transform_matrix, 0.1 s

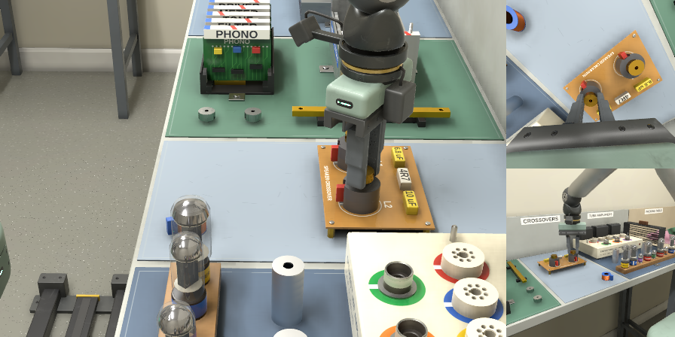R 565 150 65, 1 0 -100, 55 84 0, 23. Camera 457 -603 531, -2 85 -53, 100 2 0
matrix: -0.837 0.547 0.007 0.565 0.547 0.837 -0.002 0.150 -0.007 0.002 -1.000 0.065; gripper: 0.023

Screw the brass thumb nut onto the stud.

matrix: -0.485 0.874 0.003 0.564 0.874 0.485 0.003 0.151 0.001 0.004 -1.000 0.065; gripper: 0.013
